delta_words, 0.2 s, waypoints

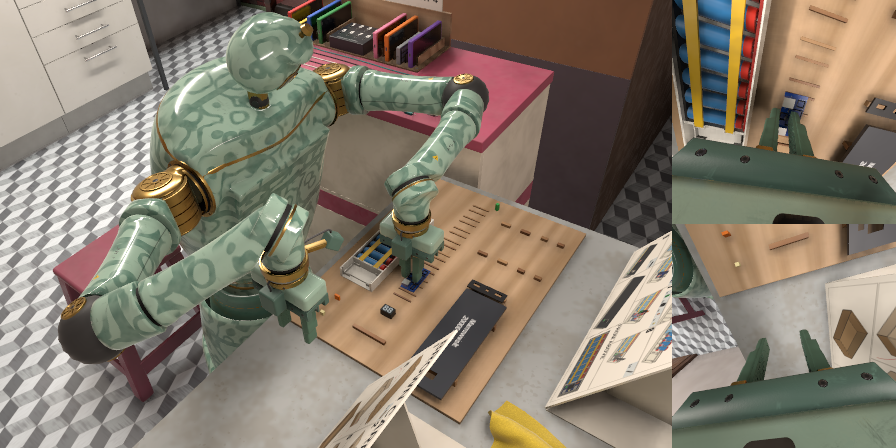R -119 712 571, 0 100 1, 77 1 -64, 44. L 80 827 779, 1 100 -1, 80 -1 -59, 14. Base. Camera 851, -5 66 75, 100 8 0

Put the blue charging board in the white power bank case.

L right 0 tipaway 0 close 14 B500500500
